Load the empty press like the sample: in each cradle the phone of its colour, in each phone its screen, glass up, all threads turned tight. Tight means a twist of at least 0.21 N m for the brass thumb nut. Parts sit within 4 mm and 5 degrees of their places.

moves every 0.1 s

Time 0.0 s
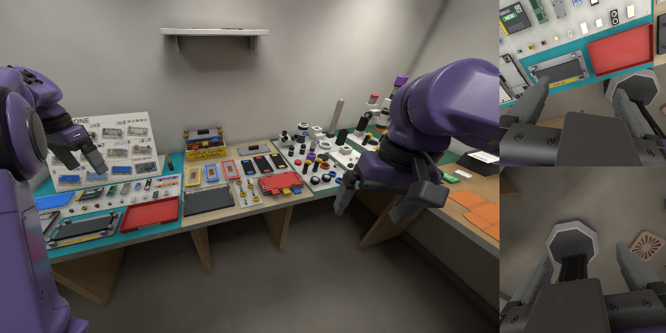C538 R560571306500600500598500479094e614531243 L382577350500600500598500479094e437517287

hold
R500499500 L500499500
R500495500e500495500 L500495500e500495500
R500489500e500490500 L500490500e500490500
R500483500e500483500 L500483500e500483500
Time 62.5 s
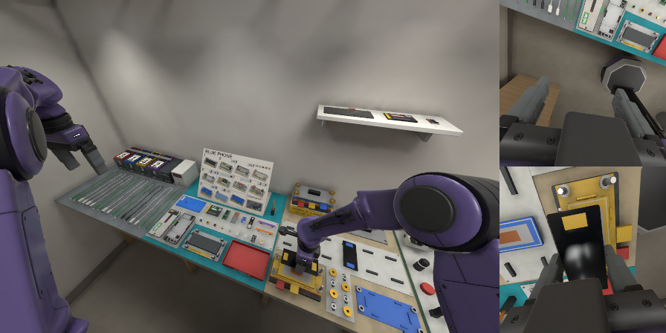C538 R550671325500600500466500406061e566543286 L382577350500600500598500479094e437517287

hold
R500500500
R499502497
R498505493
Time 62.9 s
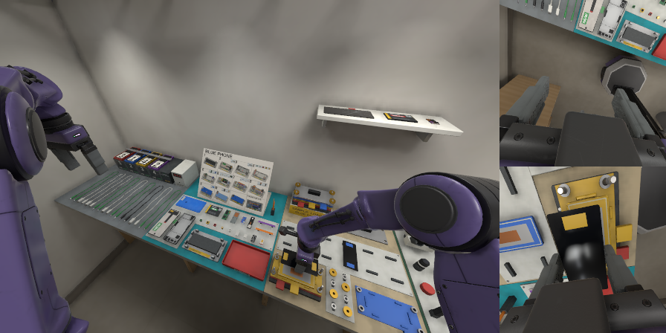C538 R550671325500600500466500406061e566543286 L382577350500600500598500479094e437517287

R496514489
R495526487500500499500e490516509
R496533490e489522511
R497531494
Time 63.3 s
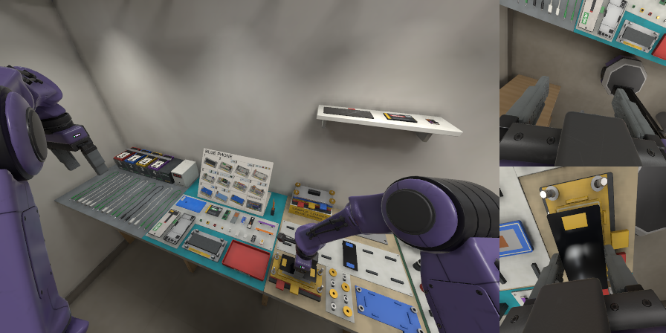C538 R549678322500600500466500406061e564547289 L382577350500600500598500479094e437517287

R499522497
R500512499
R500504499500500500506
R500501499
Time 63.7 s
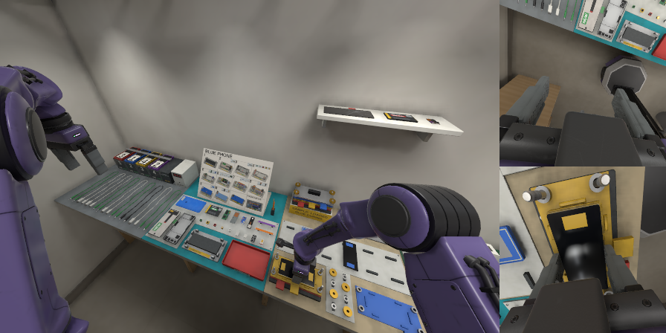C538 R548683321500600500466500406061e562551290 L382577350500600500598500479094e437517287

hold
hold
hold
hold
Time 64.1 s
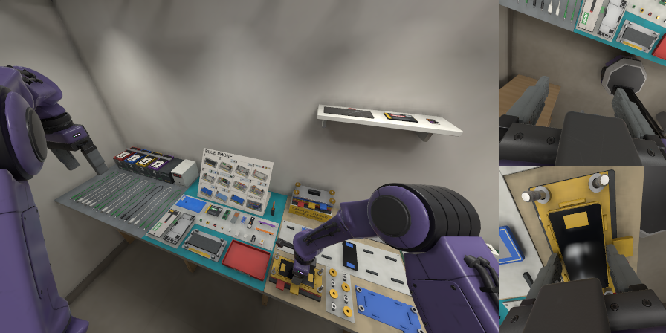C538 R548683321500600500466500406067e562551290 L382577350500600500598500479094e437517287

hold
hold
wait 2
R500494500
R500486500
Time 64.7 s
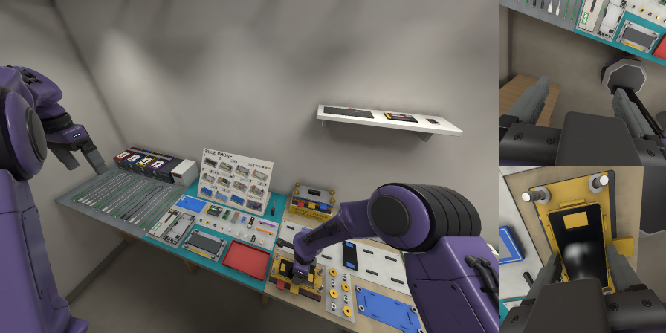C538 R548683321500600500466500406067e562551290 L382577350500600500598500479094e437517287

R500471500
R502459500500499500500
R509458495500495500500
R519465489500490500500
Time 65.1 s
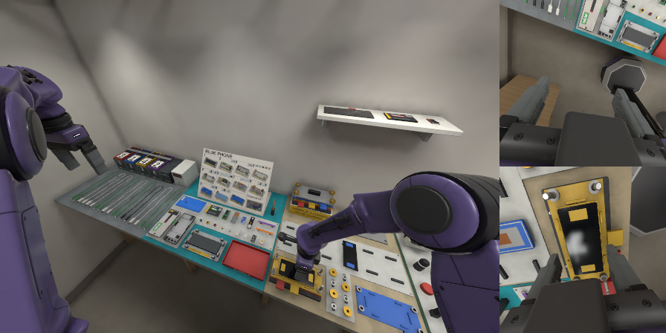C538 R550671321501600501468501405067e564542286 L382577350500600500598500479094e437517287

R534479480500482500500e535478483
R548491473500474500500
R557499468499469500500
R560502466499467500473
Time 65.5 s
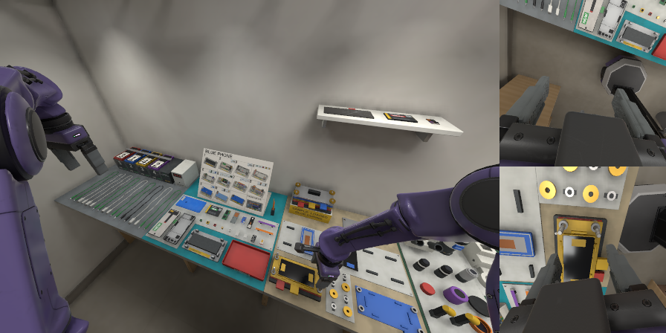C538 R565667312500600501496501400066e576536280 L382577350500600500598500479094e437517287

R561503465499466500500
R561503465500466500500e553498474
R562503465500466500500e555500470
R562503464500466500500e556503464
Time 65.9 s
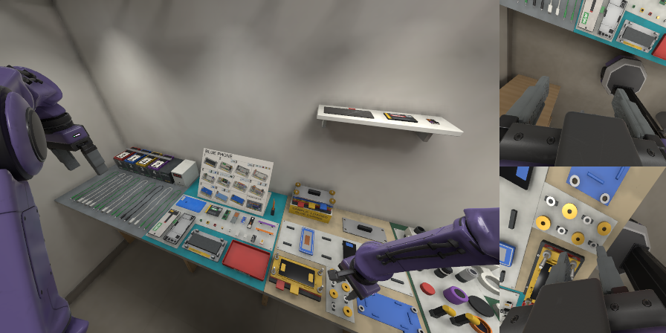C538 R585668301500600501534501406040e594535272 L382577350500600500598500479094e437517287

R562503464499466499500e556505458
R562503464499466499500
R562503465500466499500
R562503465500466499500
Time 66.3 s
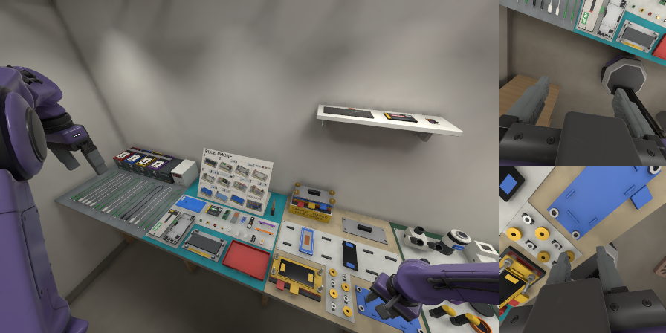C538 R605669290500600501567501425040e612537257 L382577350500600500598500479094e436517287

R562504465500467499500e543517438
R560508465499467499500e537521440
R554518469499471499500
R545527474499475499500
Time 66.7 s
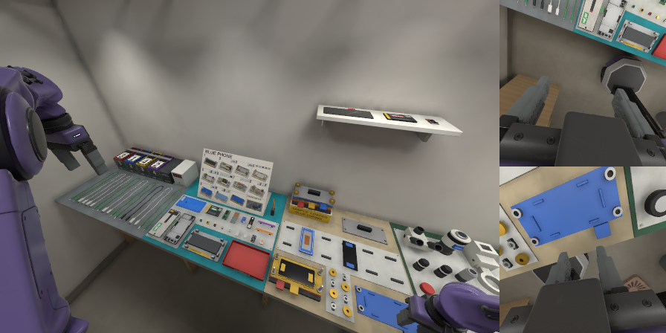C538 R621671280499600501587501450040e625544238 L382577350500600500598500479094e436517287

R533528482499483499500
R522523488500489499500
R512513494500494499500
hold
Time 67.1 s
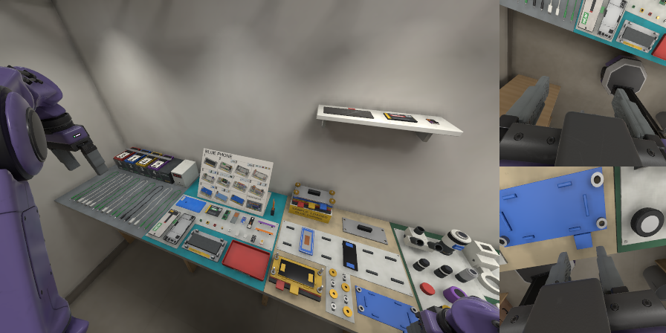C538 R630680275500600500594500466040e629551233 L382577350500600500598500479094e436517287

R502501499
hold
hold
R500503500
R500507500e503508499
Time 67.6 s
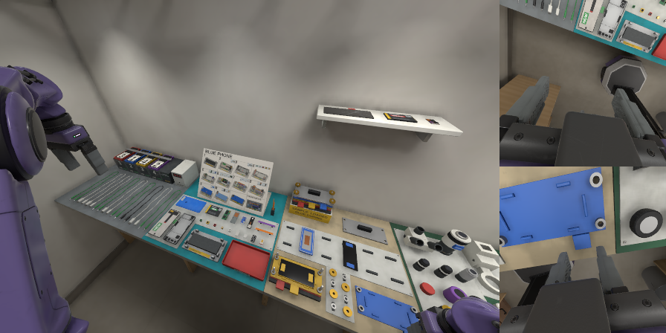C538 R631680275500600500594500466040e630552234 L382577350500600500598500479094e437517287

R500515500
R501521500
R501526500
R500526500
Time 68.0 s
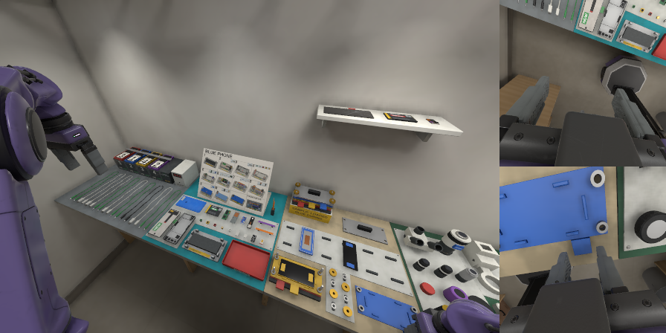C538 R631686275500600500594500466040e631557235 L382577350500600500598500479094e437517287

R500522500e505520504
R500516500500501500500e504515501
R500509500
hold
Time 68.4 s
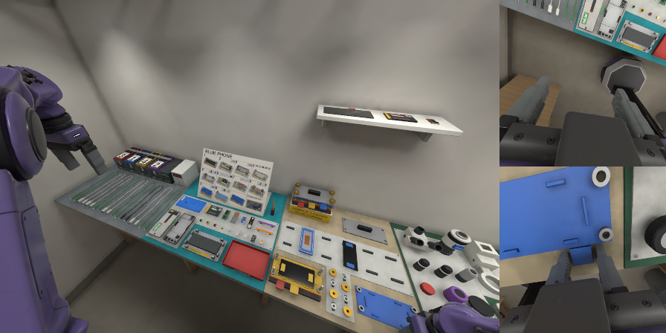C538 R631692275500600500594500465040e633563236 L382577350500600500598500479094e437517287

hold
hold
R500500500500500500480
hold
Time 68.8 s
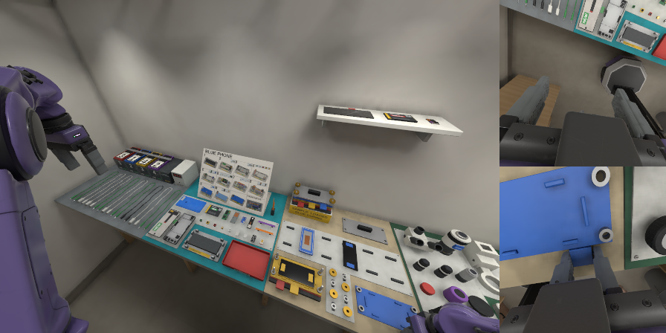C538 R631692275500600500594500465029e633563236 L382577350500600500598500479094e437517287

hold
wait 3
R500493500
R500484500
R500468500
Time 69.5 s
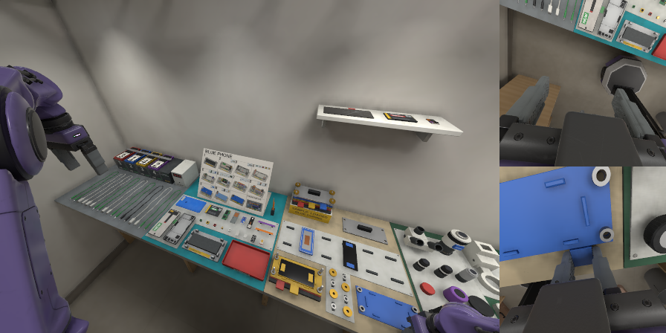C538 R631690275500600500594500465029e632561235 L382577350500600500598500479094e436517287

R498453501
R490442503
R480440507e475446498
R463452512e473453512
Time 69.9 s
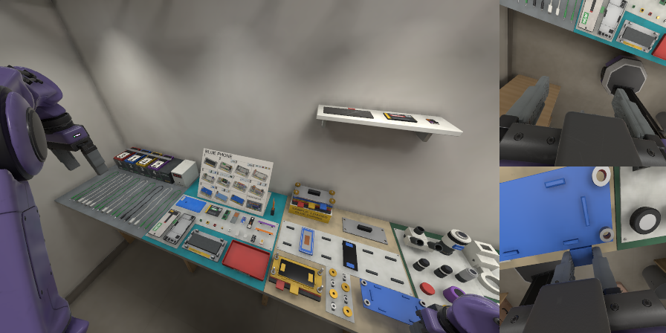C538 R629677276500600500594500465029e627547234 L382577350500600500598500479094e436517287

R448468518e472464526
R437484522e472476540
R432493524e470484549
R430498524e466488553
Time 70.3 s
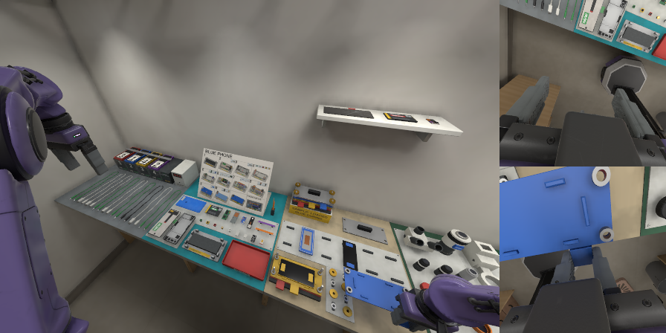C538 R614666282501600500594499465029e618536245 L382577350500600500598500479094e437517287

R429500523e462491553
R432501522e460494549
R437501520e461497542
R450500517e469499531
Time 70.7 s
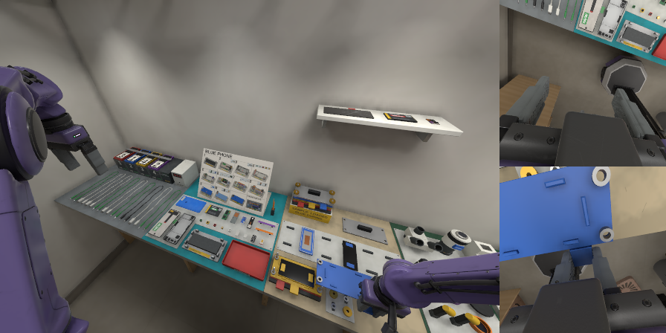C538 R589666290501600499594499465029e605534262 L382577350500600500598500479094e437517287

R464500512
R480500507
R491500503
hold
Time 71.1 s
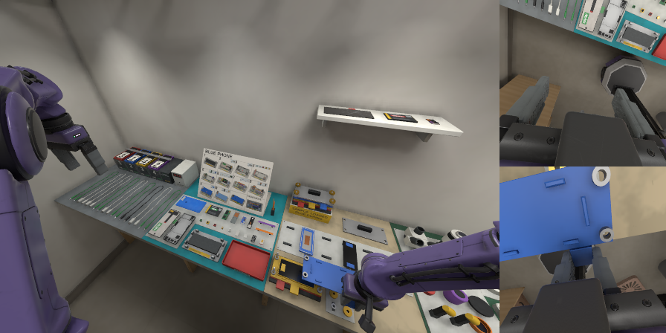C538 R580666293500600500594499465029e599534267 L382578350500600500598500479094e437517287

hold
hold
R495500502
R489502505
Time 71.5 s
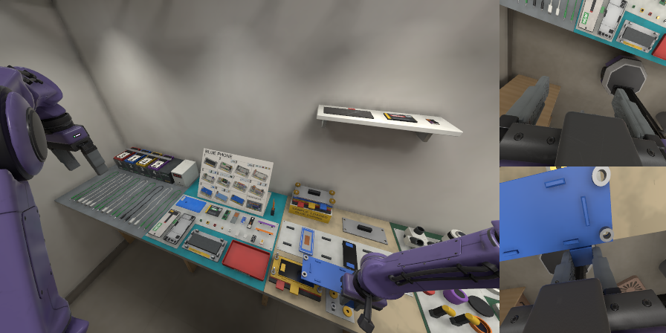C538 R579666293500600500594500465029e598534267 L382577350500600500598500479094e437517287

R478504508
R469506511
R462507513e472506523
R459507514e471508522
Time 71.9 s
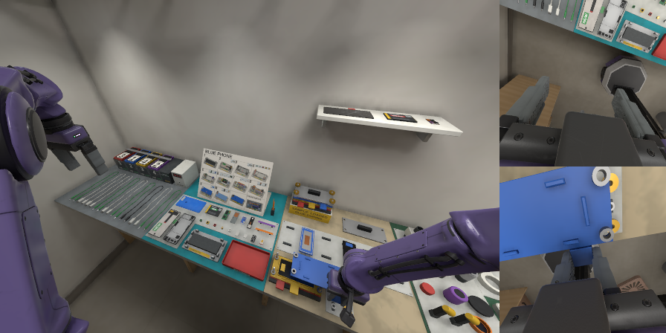C538 R570668297501600499594499465029e591535273 L382578350500600500598500479094e437517287

R459508515501500501500e472509520
R461507514e473509518
R468506512
R475504508
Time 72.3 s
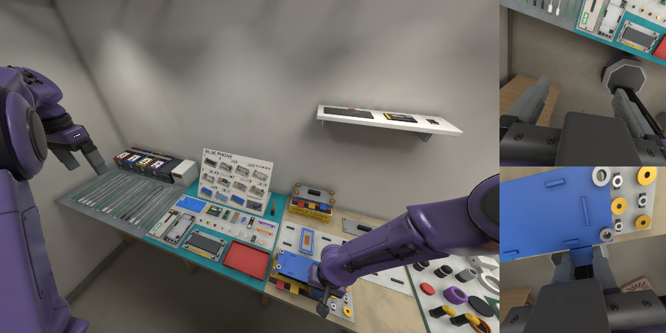C538 R558671301500600500594500465029e582538280 L382578350500600500598500479094e437517287

R486502505
R493502502
R498504500
R500506500
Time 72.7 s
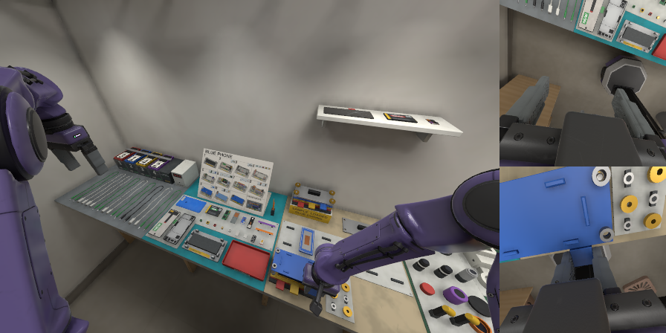C538 R555672302500600500594500465029e580539281 L382578350500600500598500479094e437517287

R501509500
R500509501
R500507500
hold
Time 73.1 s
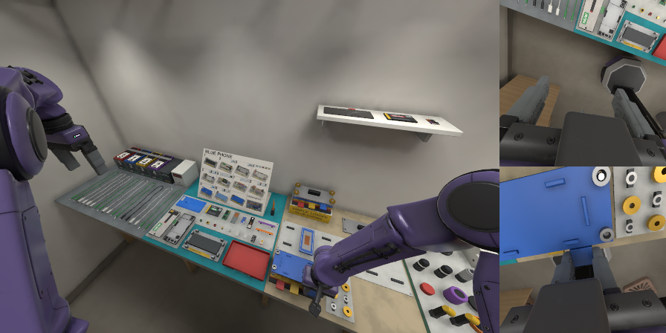C538 R555674302500600500594500465029e578541283 L382578350500600500598500479094e437517287

hold
hold
R500503500
R500507500
R500515500
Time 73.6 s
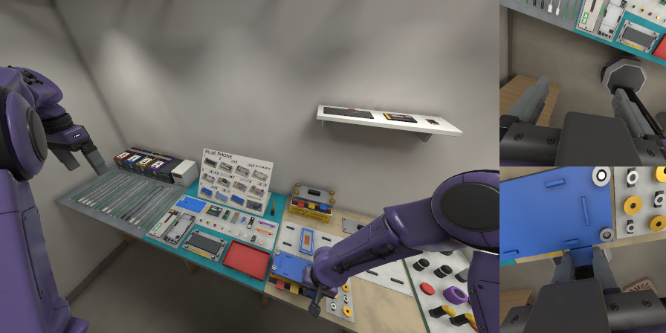C538 R555676302500600500594500465029e577541284 L382578350500600500598500479094e437517287

R500520500
R500520500
R500515500
R500509500
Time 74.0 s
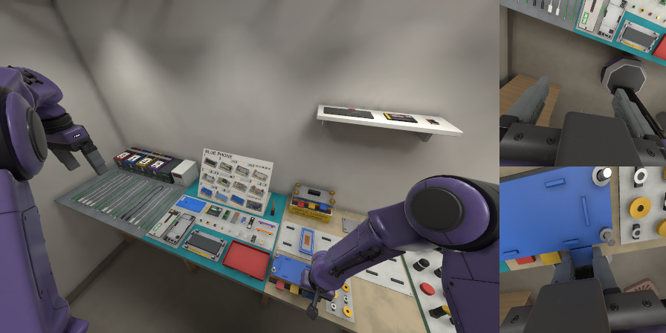C538 R555682302500600500594500465029e572546287 L382578350500600500598500479094e437517287

R500504500500500500510
R500502500500500500509
R500500500
hold
hold
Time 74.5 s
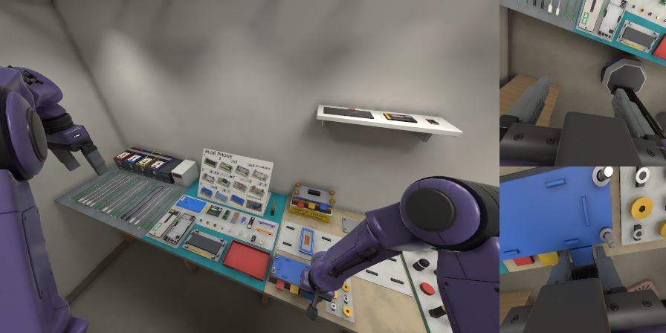C538 R555683302500600500594500465038e571547288 L382578350500600500598500479094e437517287

hold
R500493500e508496496
R500484500e515488491
R501469500e525479483
R501458503e532473476
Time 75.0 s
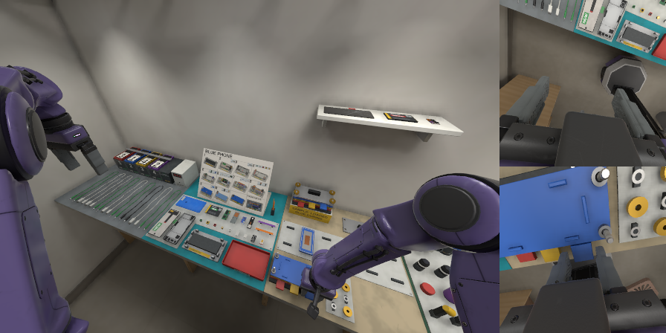C538 R555678302500600500594500465038e575543285 L382577350500600500598500479094e437517286

R504460514e537481478
R507470528e537495485
R512485545e535513496
R516496560e530527505
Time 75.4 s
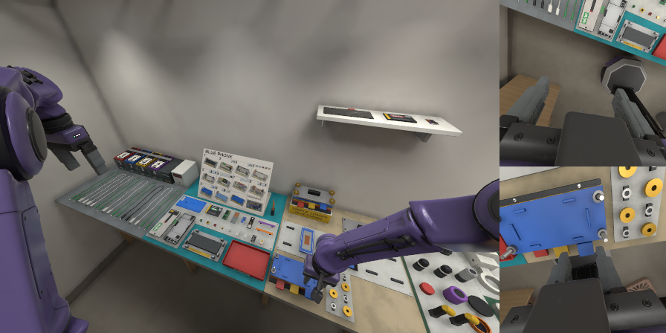C538 R556668308500600501594500465038e587540280 L382577350500600500598500479094e437517287

R518503569e523535510
R519505572500500500532e515539514
R519505572e508540515
R519505572e501542517
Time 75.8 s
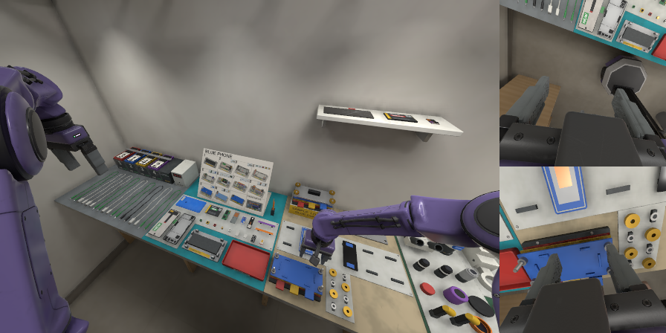C538 R563669332500600500594500465070e593552283 L382577350500600500598500479094e437517287

R518509568e494546519
R516514562e489547518
R512516548
R508514533
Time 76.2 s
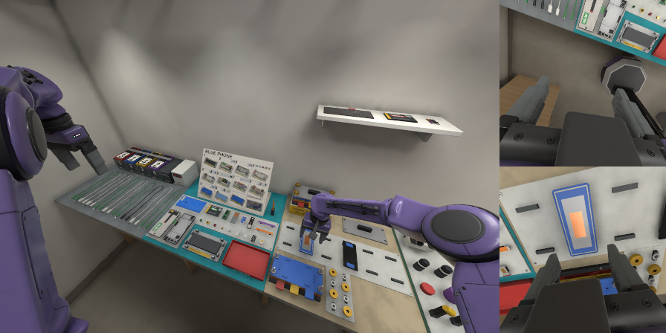C538 R568672352500600499594500465070e591567289 L382577350500600500598500479094e437517286

R504509518
hold
hold
hold
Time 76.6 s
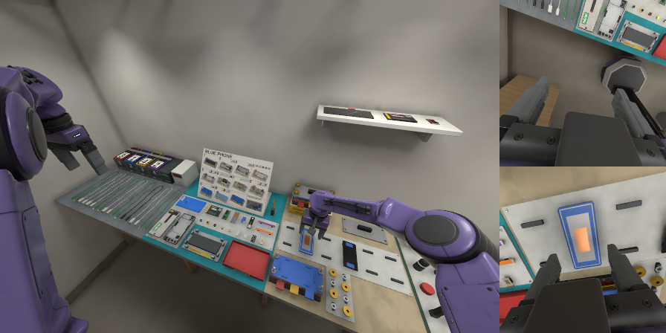C538 R569674357500600500594500465070e589571291 L382577350500600500598500479094e437517287

hold
R500504500
R500509500
R500518500
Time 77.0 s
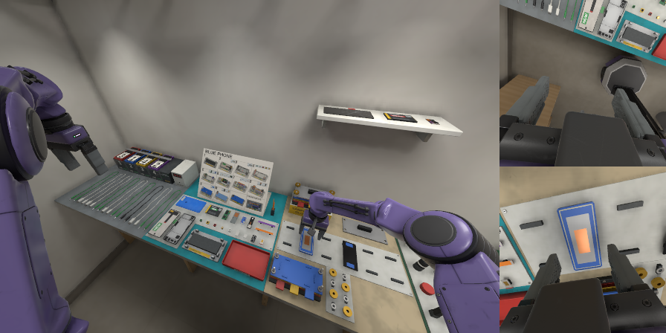C538 R569676357500600500594500465070e588572291 L382577350500600500598500479094e437517287

R500525501
R500530501
R500532501
R500527501
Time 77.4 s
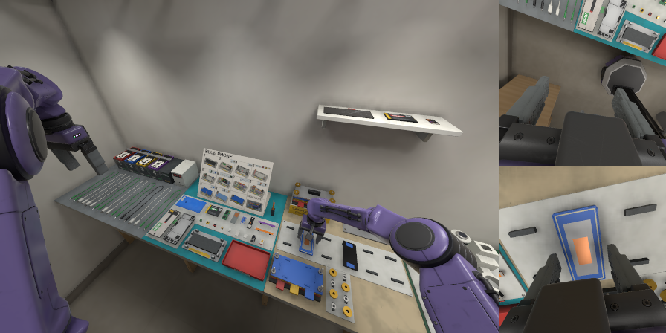C538 R569686357500600500594500465070e586579292 L382577350500600500598500479094e437517287

R500519501
R500511500
hold
hold
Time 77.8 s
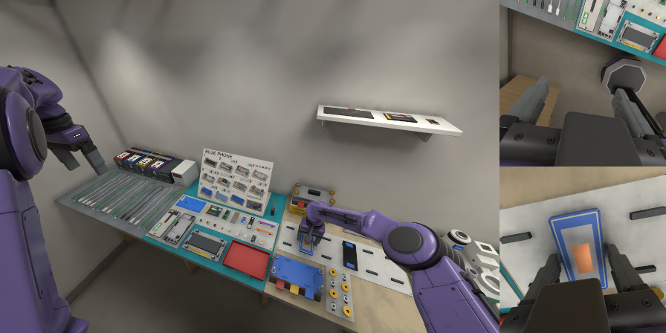C538 R569690357500600500594500465070e585583292 L382577350500600500598500479094e437517287

R500500500
R500500500500500500483
hold
hold
hold
R500499500500500500492
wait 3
